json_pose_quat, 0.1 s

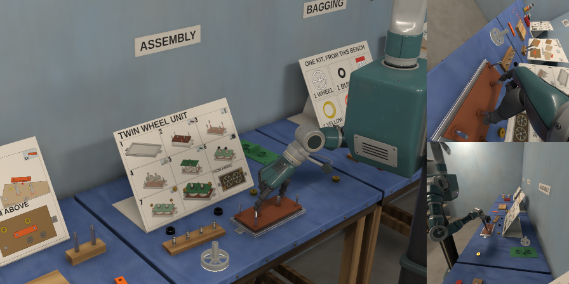R 386 -18 62, 30 -5 -95, 17 99 0, 62, tips 15 -6 125, 15 97 126, 7 45 62, -10 42 56, -22 41 51. Base. Camera -433 1200 980, 58 -68 -45, -76 -65 1
{"arm": {"position": [0.386, -0.018, 0.062], "rotation": [0.153, 0.085, 0.985, -0.014], "gripper": 0.062, "thumb": [0.015, -0.006, 0.125], "index": [0.015, 0.097, 0.126], "middle": [0.007, 0.045, 0.062], "ring": [-0.010, 0.042, 0.056], "little": [-0.022, 0.041, 0.051]}, "base": [0.000, 0.000, 0.000]}

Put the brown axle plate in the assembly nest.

{"arm": {"rotation": [0.141, 0.085, 0.986, -0.013], "gripper": 0.046, "thumb": [0.015, 0.006, 0.127], "index": [0.015, 0.085, 0.127], "middle": [0.006, 0.044, 0.063], "ring": [-0.011, 0.042, 0.056], "little": [-0.021, 0.041, 0.051]}}
